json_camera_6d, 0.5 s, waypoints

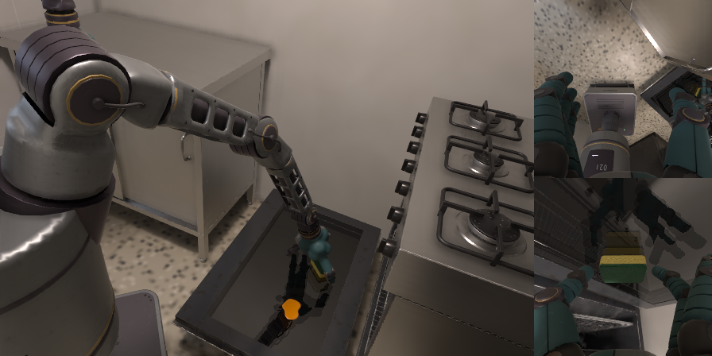R 231 361 1529, 28 68 67, -35 -58 73, 130, tips 0 -81 232, 37 160 210, 0 78 234, -37 164 206. L -594 -240 1163, -8 81 58, 94 -14 32, 202, tips 0 120 232, 37 -117 234, 0 -117 234, -37 -117 234. Camera 1386, 8 -81 -58
{"right": {"position": [0.231, 0.361, 1.529], "rotation": [-0.892, 0.445, -0.073, -0.350, -0.581, 0.735], "gripper": 0.130, "thumb": [0.000, -0.081, 0.232], "index": [0.037, 0.160, 0.210], "middle": [0.000, 0.078, 0.234], "ring": [-0.037, 0.164, 0.206]}, "left": {"position": [-0.594, -0.240, 1.163], "rotation": [-0.341, -0.572, 0.746, 0.937, -0.139, 0.322], "gripper": 0.202, "thumb": [0.000, 0.120, 0.232], "index": [0.037, -0.117, 0.234], "middle": [0.000, -0.117, 0.234], "ring": [-0.037, -0.117, 0.234]}}

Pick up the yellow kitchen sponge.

{"right": {"position": [0.230, 0.362, 1.529], "rotation": [-0.892, 0.445, -0.073, -0.352, -0.585, 0.731], "gripper": 0.096, "thumb": [0.000, -0.067, 0.232], "index": [0.037, 0.165, 0.206], "middle": [0.000, 0.056, 0.234], "ring": [-0.037, 0.164, 0.206]}, "left": {"position": [-0.594, -0.241, 1.163], "rotation": [-0.341, -0.572, 0.746, 0.937, -0.139, 0.322], "gripper": 0.202, "thumb": [0.000, 0.120, 0.232], "index": [0.037, -0.117, 0.234], "middle": [0.000, -0.117, 0.234], "ring": [-0.037, -0.117, 0.234]}}
